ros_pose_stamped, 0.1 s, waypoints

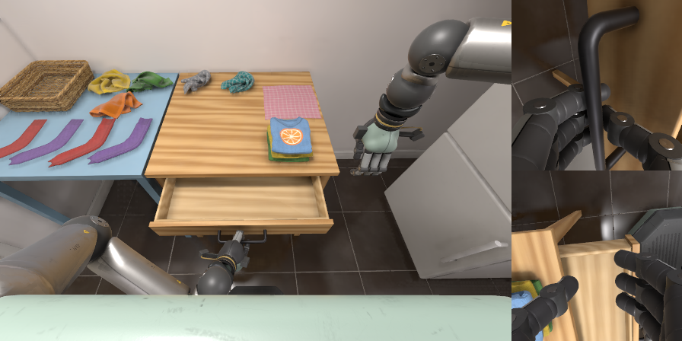R 486 -294 978, -1 0 -100, -100 1 1, 34, tips 0 -26 145, 23 25 147, 0 25 146, -23 25 147. L 347 49 719, 65 -20 -73, 72 -13 68, 0, tips 0 8 142, 23 2 143, 0 -2 147, -23 -2 146. Base. Head 0 54. Camera 130 -2 1444, 58 0 -82, 0 -100 0
right_pose: {position: {x: 0.4859, y: -0.2939, z: 0.9785}, orientation: {x: 0.703, y: -0.712, z: -0.002, w: 0.002}}
right_gripper: {position: 0.0339}
right_thumb: {thumb_x: 0.0000, thumb_y: -0.0264, thumb_z: 0.1448}
right_index: {index_x: 0.0230, index_y: 0.0249, index_z: 0.1471}
right_middle: {middle_x: 0.0000, middle_y: 0.0252, middle_z: 0.1464}
right_ring: {ring_x: -0.0230, ring_y: 0.0250, ring_z: 0.1466}
left_pose: {position: {x: 0.3474, y: 0.0488, z: 0.7185}, orientation: {x: 0.723, y: 0.584, z: 0.205, w: 0.306}}
left_gripper: {position: 0.0000}
left_thumb: {thumb_x: 0.0000, thumb_y: 0.0077, thumb_z: 0.1425}
left_index: {index_x: 0.0230, index_y: 0.0022, index_z: 0.1431}
left_middle: {middle_x: 0.0000, middle_y: -0.0018, middle_z: 0.1468}
left_ring: {ring_x: -0.0230, ring_y: -0.0017, ring_z: 0.1462}
base: {forward: 0.0000, left: 0.0000, turn_left: 0.000}
head: {pan: 0.001, tilt: 0.950}

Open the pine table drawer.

right_pose: {position: {x: 0.4853, y: -0.2934, z: 0.9790}, orientation: {x: 0.702, y: -0.712, z: -0.005, w: 0.001}}
right_gripper: {position: 0.0344}
right_thumb: {thumb_x: 0.0000, thumb_y: -0.0272, thumb_z: 0.1451}
right_index: {index_x: 0.0230, index_y: 0.0248, index_z: 0.1470}
right_middle: {middle_x: 0.0000, middle_y: 0.0256, middle_z: 0.1467}
right_ring: {ring_x: -0.0230, ring_y: 0.0255, ring_z: 0.1468}
left_pose: {position: {x: 0.3309, y: 0.0502, z: 0.7203}, orientation: {x: 0.724, y: 0.587, z: 0.199, w: 0.305}}
left_thumb: {thumb_x: 0.0000, thumb_y: -0.0148, thumb_z: 0.1286}
left_index: {index_x: 0.0230, index_y: 0.0086, index_z: 0.1394}
left_middle: {middle_x: 0.0000, middle_y: 0.0145, middle_z: 0.1380}
left_ring: {ring_x: -0.0230, ring_y: 0.0119, ring_z: 0.1389}
base: {forward: 0.0007, left: 0.0000, turn_left: 0.000}
head: {pan: 0.003, tilt: 0.950}
